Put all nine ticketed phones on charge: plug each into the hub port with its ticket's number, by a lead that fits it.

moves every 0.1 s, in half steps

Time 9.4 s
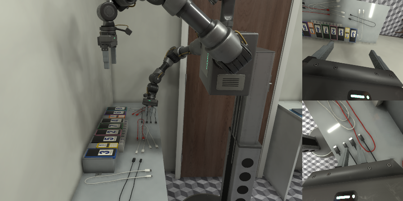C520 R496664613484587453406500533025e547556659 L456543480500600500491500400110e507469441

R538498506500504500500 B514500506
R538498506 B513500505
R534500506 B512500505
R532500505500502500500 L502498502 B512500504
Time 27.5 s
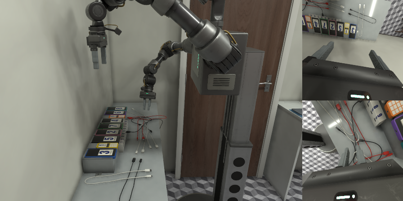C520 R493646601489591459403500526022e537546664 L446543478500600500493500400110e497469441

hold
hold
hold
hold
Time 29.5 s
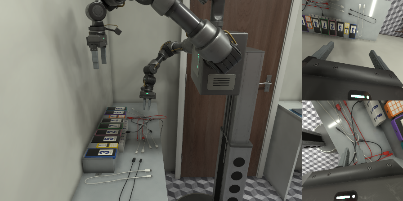C520 R493646601489591459403500526022e537546664 L446543478500600500493500400110e497469441

hold
hold
hold
hold
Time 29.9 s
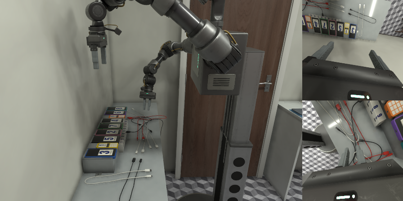C520 R493646601489591459403500526022e537546664 L446543478500600500493500400110e497469441

hold
hold
hold
hold
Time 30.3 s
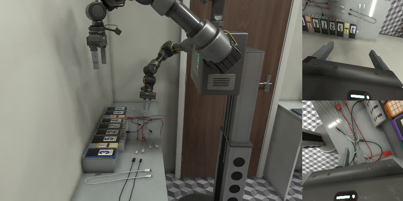C520 R493646601489591459403500526022e537546664 L446543478500600500493500400110e497469441

hold
hold
hold
hold
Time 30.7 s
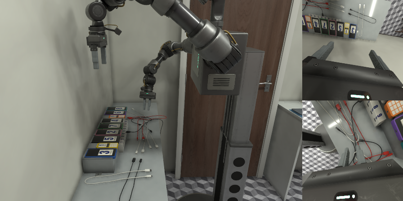C520 R493646601489591459403500526022e537546664 L446543478500600500493500400110e497469441

hold
hold
hold
hold
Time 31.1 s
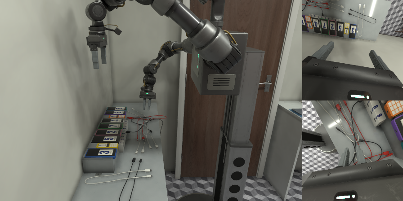C520 R493646601489591459403500526022e537546664 L446543478500600500493500400110e497469441

hold
hold
hold
hold
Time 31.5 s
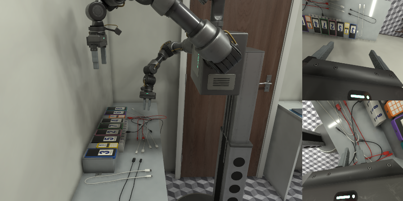C520 R493646601489591459403500526022e537546664 L446543478500600500493500400110e497469441

hold
hold
hold
hold
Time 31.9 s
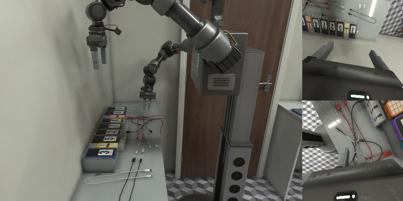C520 R493646601489591459403500526022e537546664 L446543478500600500493500400110e497469441

hold
hold
hold
hold
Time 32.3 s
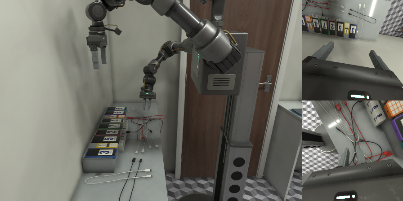C520 R493646601489591459403500526022e537546664 L446543478500600500493500400110e497469441

hold
hold
hold
hold
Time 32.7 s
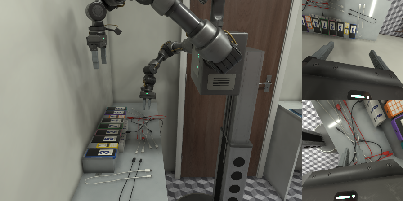C520 R493646601489591459403500526022e537546664 L446543478500600500493500400110e497469441

hold
hold
hold
hold
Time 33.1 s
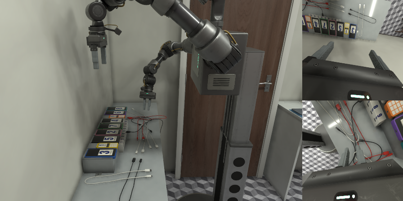C520 R493646601489591459403500526022e537546664 L446543478500600500493500400110e497469441

hold
hold
R502500504500500500504
R509508520504504498500
R520516543510508496500
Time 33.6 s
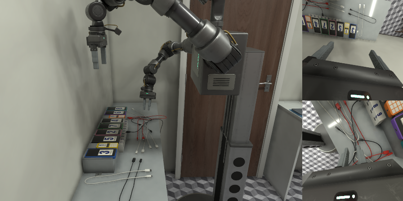C520 R494647603489591460404500527026e538546664 L445543478500600500493500400110e497469441

R529524563516512495500
R537528578518516495500
R540532584520516493500e529494513
R542532586520516493500e526494511
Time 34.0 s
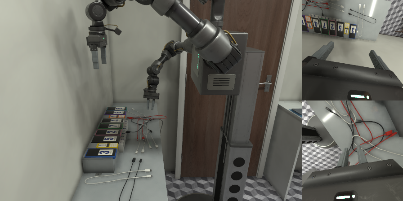C520 R501653618490596473407500536026e544545667 L446543478500600500493500400110e497468441

R538530580518516493500
R535526574516514493500
R531522561514512493500
R524518551512510495500
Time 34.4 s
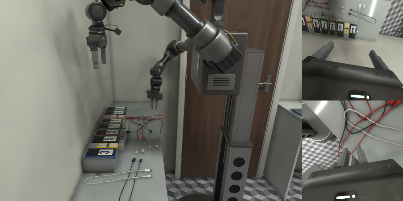C520 R508658634492599486411500546026e549545669 L445543478500600500493500400110e497469441

R520514537510508494500
R515510527506506496500
R507504514
hold
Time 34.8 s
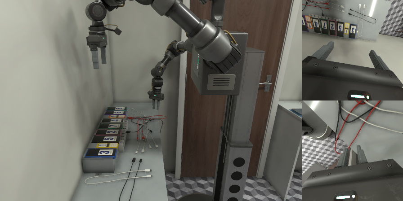C520 R512661640495599491413500550026e550545669 L445543478500600500493500400110e497469441

hold
hold
hold
R499506484502512498486
R500512466502524498500
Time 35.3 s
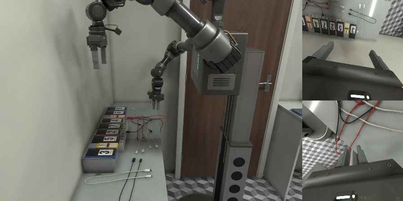C520 R511662638495600492416500555026e549546669 L446543478500600500493500400110e497469441

R500516452504534498500
R501518444504540498500
R499518442502540498500
R500516450502536498500
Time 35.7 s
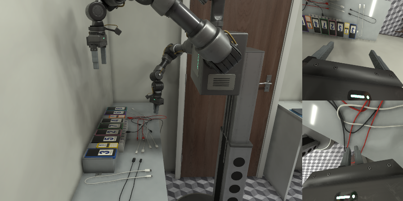C520 R511665626494600495435500576012e543551666 L445543478500600500493500400110e497469441

R500514458502530498500e465518478
R502510466502524498500
R499508472500520498500
R501506480500514498500
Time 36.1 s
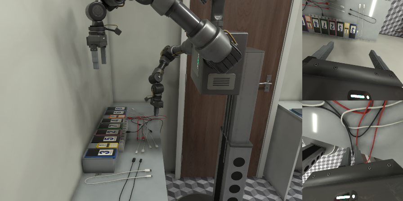C520 R511667620495600497448500586012e537554662 L445543478500600500493500400110e497468441

R500502490
R500500496500502500500
R500500500
hold
R500502500
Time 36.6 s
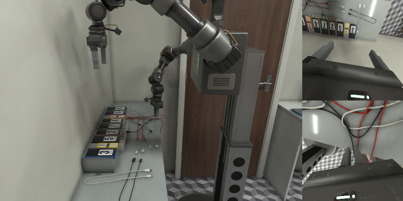C520 R511668619495600497450500587012e536555661 L446543478500600500493500400110e497468441

R492508496502504494500
R484516491504506490500
R486524493504506492500
R494528496
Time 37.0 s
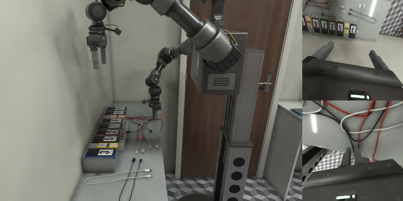C520 R509672618500600500453500588012e531558657 L445543478500600500493500400110e497468441

R500524498
R502516500
R502508502
R500502500
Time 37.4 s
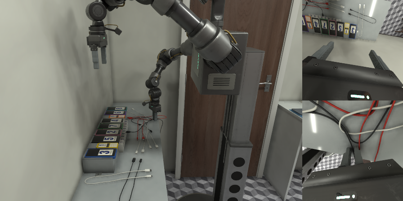C520 R509675618500600500453500588012e530560656 L446543478500600500493500400110e497468441

hold
hold
hold
R500500500500500500488
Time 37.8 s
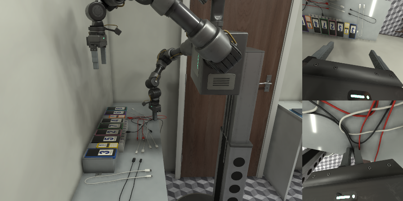C520 R509675618500600500453500588012e530560656 L445543478500600500493500400110e497468441

hold
hold
hold
hold
hold
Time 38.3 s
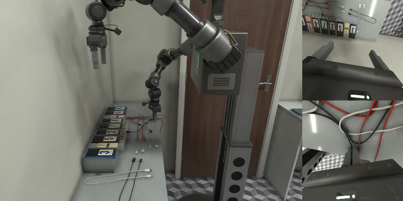C520 R509675618500600500453500588002e530560656 L445543478500600500493500400110e497468441

R496474496500504500500
R492450490500508500500
R489436487500510500500
R489432487502510500500
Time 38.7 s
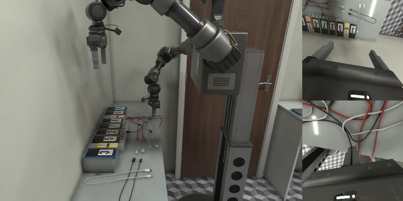C520 R507664616500600500458500591002e530556657 L446543478500600500493500400110e497468441

R487430487502512500500
R487430485500512500500e488460503
R489430487500512498500
R491430488500512498500
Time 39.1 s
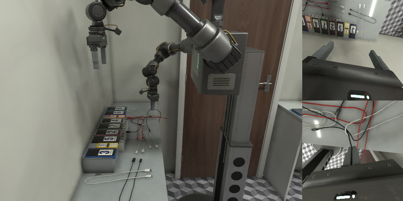C520 R505649613500600500466500594002e528548659 L445543478500600500493500400110e497468441

R489430487500512500500
R491430488500514500500
R491430488500514500500
R491432488500514498500
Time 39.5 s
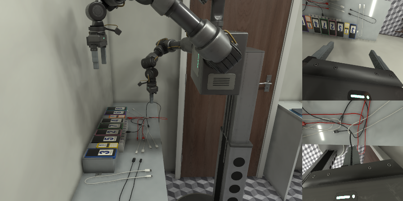C520 R502635610499600500476500597002e527540659 L446543478500600500493500400110e497468441

R491432488500514498500e486456495
R491430486500514500500e484446493
R491432486500514500500e484440491 Le502500500
R491430486500514498500e486436491
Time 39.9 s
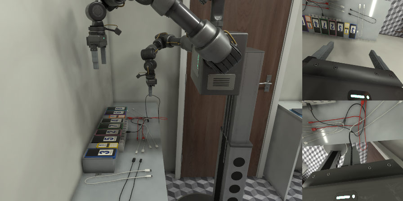C520 R500620608500600500486500599002e524529658 L445543478500600500493500400110e497469441

R491430488500514498500e487432485
R491432488500512500500e491432484
R490436490500512500500e497436488
R492442490500512500500e499448488
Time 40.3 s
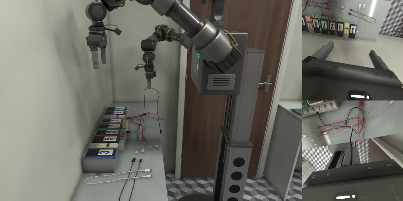C520 R498606605500600500496500600002e523515656 L445543478500600500493500400110e497468441

R494454492500510500500
R496466494500506500500
R498482498
hold
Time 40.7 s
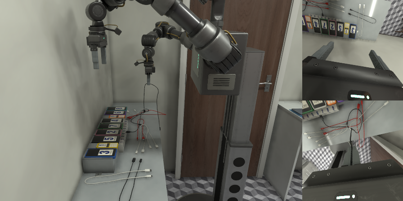C520 R498600604500600500500500600002e523510655 L446543478500600500493500400110e497468441

hold
hold
R500500498
hold
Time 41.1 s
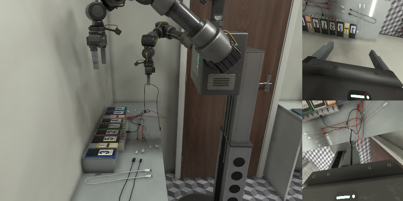C520 R498600604500600500500500600002e523510655 L445543478500600500493500400110e497468441

hold
hold
hold
hold
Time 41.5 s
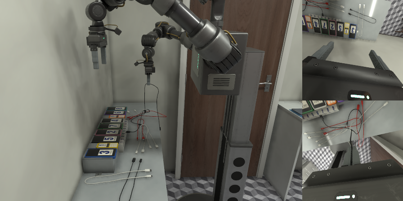C520 R498600604500600500499500600002e523510655 L445543478500600500493500400110e497468441

hold
hold
hold
hold
